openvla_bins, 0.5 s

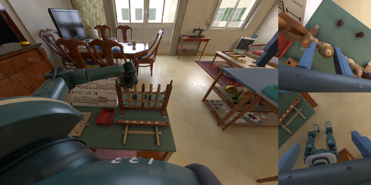R 305 -47 166, 0 76 65, 86 33 -39, 110. L -81 -32 676, -14 44 89, 95 -20 25, 38. Base. Head 31 41. Camera 662, 0 -76 -65

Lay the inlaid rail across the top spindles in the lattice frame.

128 128 128 128 128 128 255 138 136 92 104 92 79 89 128 128 128 128 128
